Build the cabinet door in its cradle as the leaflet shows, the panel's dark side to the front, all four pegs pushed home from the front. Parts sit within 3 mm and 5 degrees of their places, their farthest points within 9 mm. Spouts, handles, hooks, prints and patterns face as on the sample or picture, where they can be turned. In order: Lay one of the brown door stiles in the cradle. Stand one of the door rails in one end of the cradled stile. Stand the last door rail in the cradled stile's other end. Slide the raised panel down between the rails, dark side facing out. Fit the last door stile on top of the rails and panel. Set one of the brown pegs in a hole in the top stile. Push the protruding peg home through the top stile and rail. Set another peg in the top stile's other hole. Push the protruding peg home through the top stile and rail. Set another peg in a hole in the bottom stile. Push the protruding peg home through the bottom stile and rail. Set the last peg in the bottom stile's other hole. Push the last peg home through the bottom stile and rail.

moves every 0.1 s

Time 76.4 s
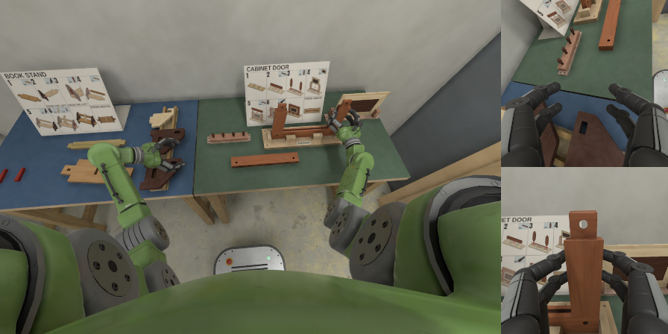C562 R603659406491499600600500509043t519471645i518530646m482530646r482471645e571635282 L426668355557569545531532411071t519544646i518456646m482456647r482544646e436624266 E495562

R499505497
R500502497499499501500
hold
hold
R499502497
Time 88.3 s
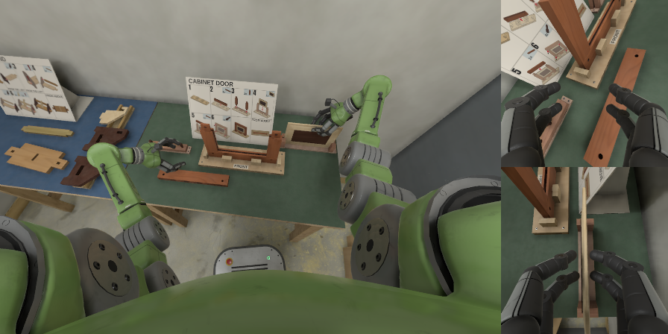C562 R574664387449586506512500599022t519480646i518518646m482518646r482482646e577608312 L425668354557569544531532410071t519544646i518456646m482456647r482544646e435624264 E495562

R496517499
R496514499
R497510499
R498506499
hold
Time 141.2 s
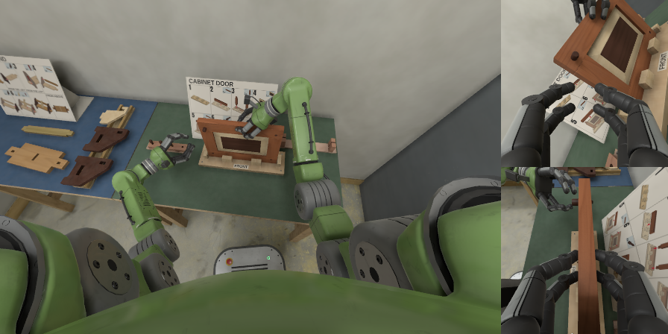C562 R494641368435576509512499599016t519487645i518519646m482519646r482487645e545617290 L436656364569504572539582457028t519522646i518478647m482478647r482522646e439636259 E495562

L482511510485491492500
L483511510485491492500
Rm500466483 L483510509486491491500
L482509509486491492500
L482509510486491492500
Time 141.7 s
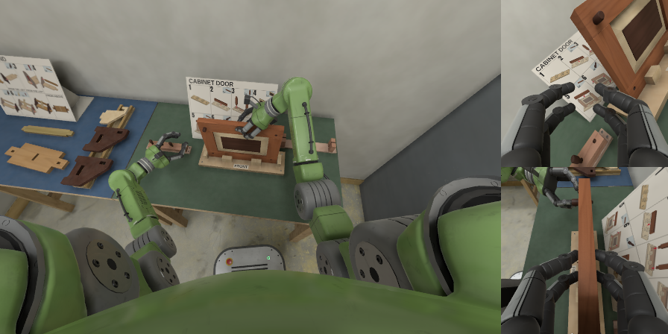C562 R494641368435576509512499599016t519487645i518519646m482519646r482487645e545617290 L426662369559515580558561446028t519522646i518478647m482478647r482522646e437635261 E495562

L482510510486491492500
L483511510486491491500
L482510510486491491500
L483510509486492492500
L483510509486492492500
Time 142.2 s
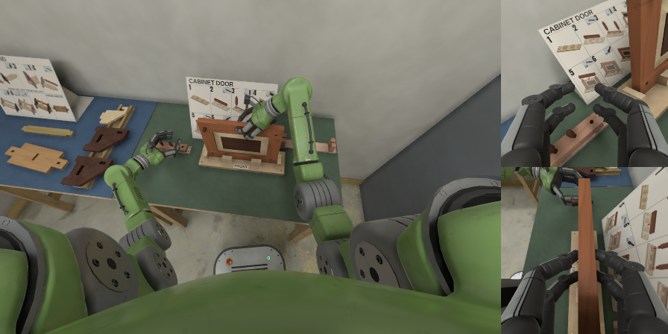C562 R494641368435576509512499599016t519487645i518519646m482519646r482487645e545617290 L417668375550526583575535444028t519522646i518478647m482478647r482522646e433632265 E495562

L482510510485491492500
L482509510485491492500
L483509510486491492500
Ri500465483 L484510510487492492500
L487511510488493493500
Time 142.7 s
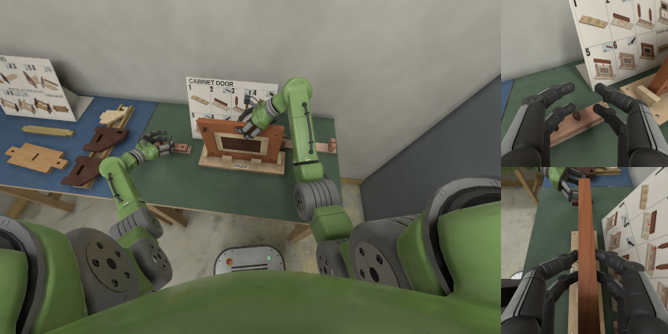C562 R494641368435576509512499599016t519487645i518519646m482519646r482487645e545617290 L407675380543540581586508450028t519522646i518478647m482478647r482522646e428628271 E495562

L490513509491494495500
L494514508493496497500
L498514506496498498500
L501513505
L502511503499499500500
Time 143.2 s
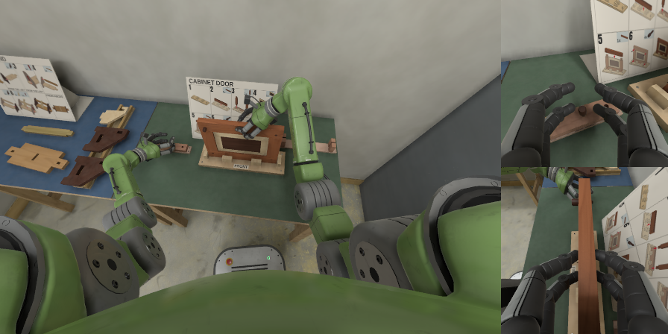C562 R494641368435576509512499599016t519487645i518519646m482519646r482487645e545617290 L405682384541545580589500454028t519522646i518478647m482478647r482522646e424625278 E495562

L502507502
L502504501
L501501501
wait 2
Lm500498500
L501500499
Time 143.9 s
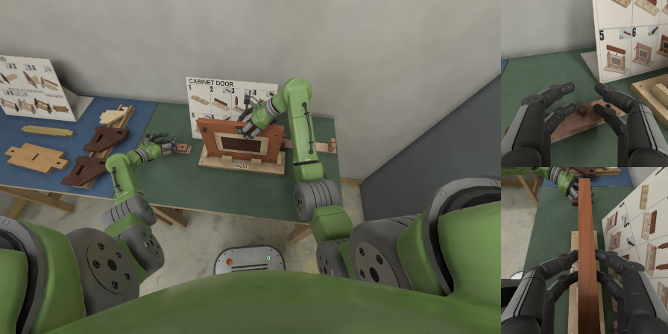C562 R494641368435576509512499599016t519487645i518519646m482519646r482487645e545617290 L405684385540545580589500455028t519522646i518478647m482480646r482522646e423625279 E495562

Lm500497500
hold
L500499500
L499499500m500497501
hold
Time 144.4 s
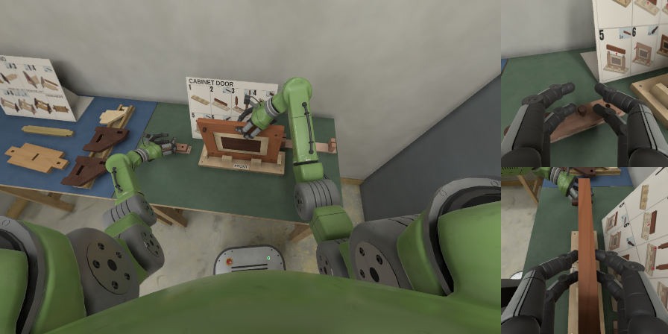C562 R494641368435576509512499599016t519487645i518519646m482519646r482487645e545617290 L405684385540545580589500455028t519522646i518478647m482480646r482522646e423625279 E495562

L499500499m500496501
L499500499m500495501
hold
Rt500523488i500465484m500466484 Lm500494501
hold
Lm500493501
Rt500524487i500465483 Lt500491500i500508500m500499500r500494501
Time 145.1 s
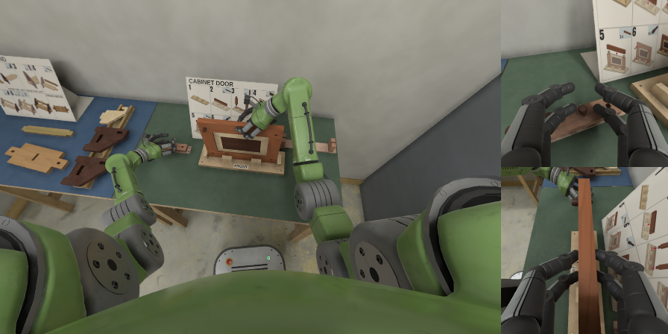C562 R493641368435576509512499599016t519487645i518519647m482519646r482487645e545617290 L405684385540545580589500455028t519522647i518478647m482480646r482522646e423625279 E495562

Lm500505500r500487495
Li500508500m500512496r500487496
Lr500487495
Lm500508497r500488494
Lm500507498
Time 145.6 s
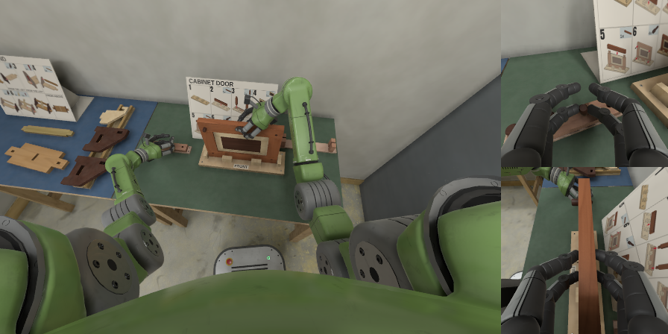C562 R494641368435576509512499599016t519488645i518519647m482519646r482487645e545617290 L405684385540545580589499455011t519513646i518487647m482486645r482512644e423625279 E495562

Lm500508498
Lm500509497r500489495
Lr500490496
hold
hold
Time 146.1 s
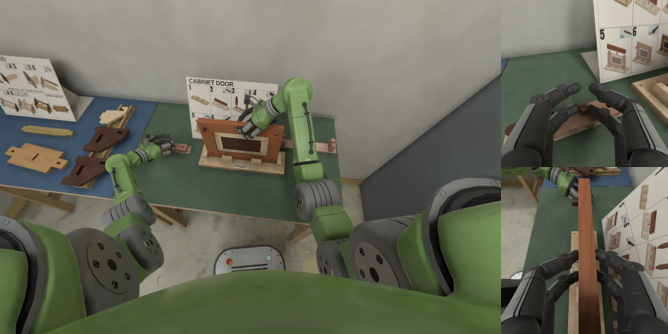C562 R494641368435576509512499599016t519488645i518519647m482519646r482487645e545617290 L405684385540545580589499455010t519513646i518487647m482486645r482511643e423625279 E495562

R500503498 L500493499
L501487498501501501500
R500503497 L505484495502502502500
L509483491503503503500
R500503497499501500500 L514482485504506506500
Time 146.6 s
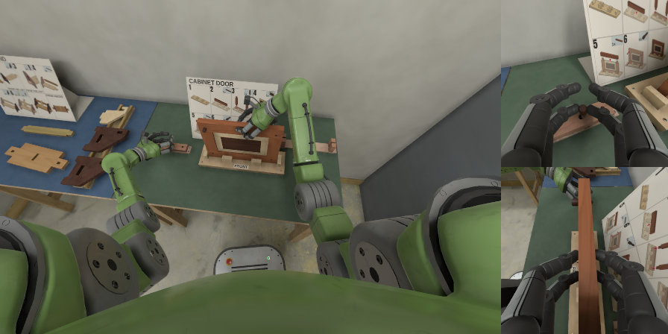C562 R494641368435576509512499599016t519488645i518519647m482519646r482487645e545618290 L407677382541544580588504452010t519513646i518487647m482485645r482511643e426626275 E495562

L519483480506508508500
L525485476508510509500
L529487473510512510500
L530489473511513511500
L530491473510513511500
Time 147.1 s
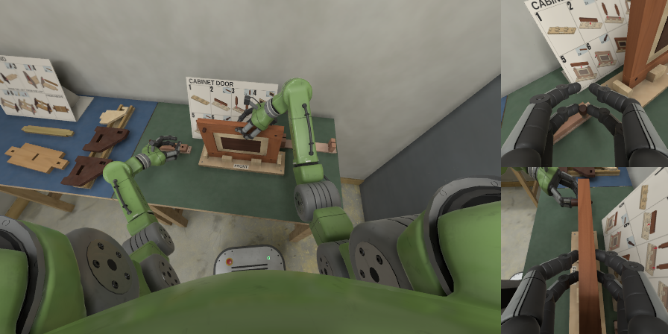C562 R493641368435576509513499599016t519488645i518519647m482519646r482487645e545618289 L419671371547541578576526440010t519513646i518487647m482485645r482511643e436632262 E495562

L530493475510514511500
L531494477510514511500
L531496479510514510500
L531497481510514510500
R501503498 L530497482510514510500
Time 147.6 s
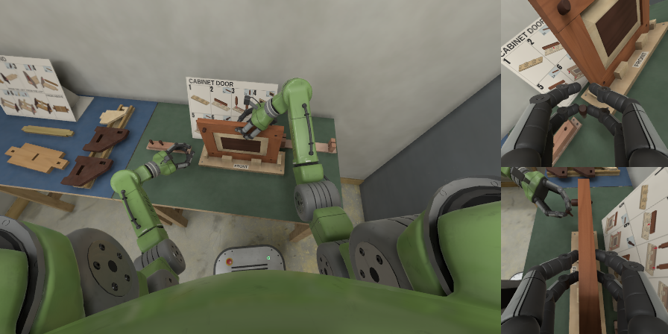C562 R493641368435575509513499599016t519488645i518519647m482519646r482487645e545618290 L437668358558539571549553431010t519513646i518487647m482485645r482511643e445634252 E495562

L531498483510514511500
L531499485510514511500
L531500486510514510500
L532499488510513509500
L533499489510513510500
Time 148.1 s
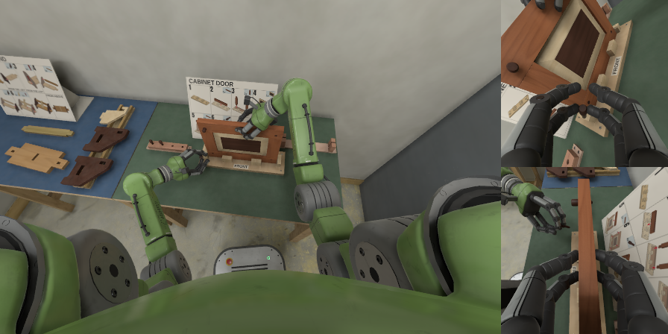C562 R493641368435575509513499599016t519488645i518519647m482519646r482487645e545618289 L454667351567539563520572434010t519513646i518487647m482485645r482511643e450635245 E495562

L534499490510514510500
L534499492510514510500
L535498492511513510500
L536497493511513510500
L537495493511513510500
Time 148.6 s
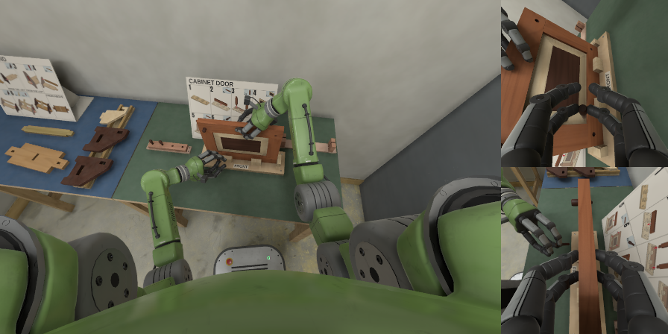C562 R493641368435575509513499599016t519488645i518519647m482519646r482487645e545618290 L473667347574542553489585448010t519513646i518487647m482485645r482511643e453636241 E495562

L537493494511513510500
L538491494511512510500
L540489495511512511500
L541487494511512511500
L542485494512511511500
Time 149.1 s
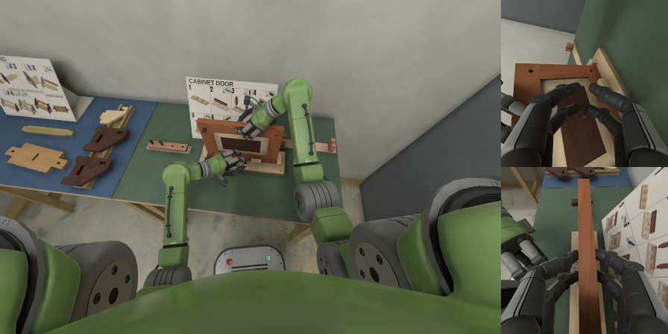C562 R493641368435575509513499599016t519488645i518519647m482519646r482487645e545618290 L494661344576547546462588472010t519513646i518487647m482485645r482511643e452636239 E495562

L543483493512511511500
L543480493512511511500
L543478494511511511500
L543477495511510510500
L538479497510508509500
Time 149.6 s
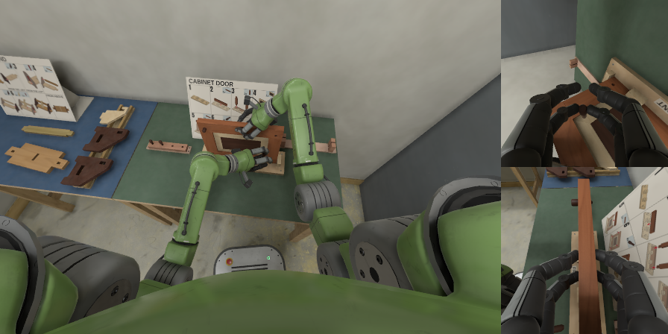C562 R493641368435575509513499599016t519488645i518519647m482519646r482487645e545618290 L517651341574553542442581499010t519513646i518487647m482485645r482511643e452635241 E495562

L531482499508506508500
L522486501505504505500
L514492502503503503500
L506496503
L501498503
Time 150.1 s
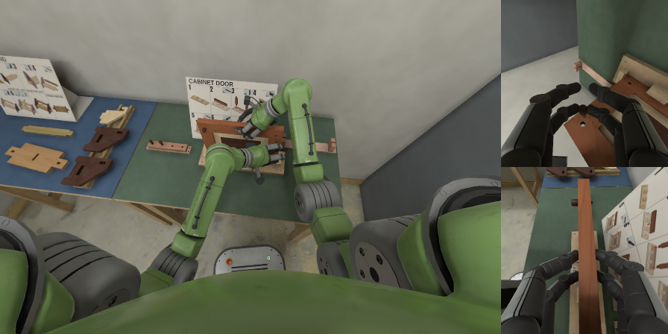C562 R493641368435575509513499599016t519488645i518519647m482519646r482487645e545618289 L526646342572556542436577508010t519513646i518487647m482485645r482511643e454634247 E495562

L500500501
hold
hold
hold
L497498503503501500500
Rt499524486i501466484 L495497507506502500500
